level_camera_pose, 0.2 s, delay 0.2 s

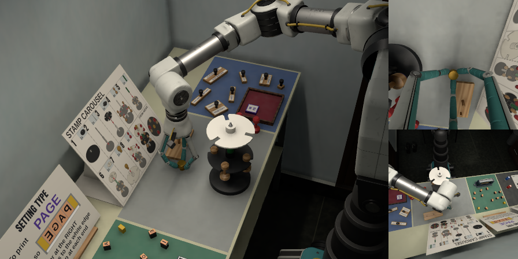R -86 1115 991, 1 100 1, -75 0 67, 23, tips 0 -18 199, 15 9 199, -15 9 199. Base. Camera 1140, -3 70 71, 100 4 0
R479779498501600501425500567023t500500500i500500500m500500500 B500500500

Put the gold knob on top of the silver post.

R478768498501600500423500563008t500507498i491495497m510494497
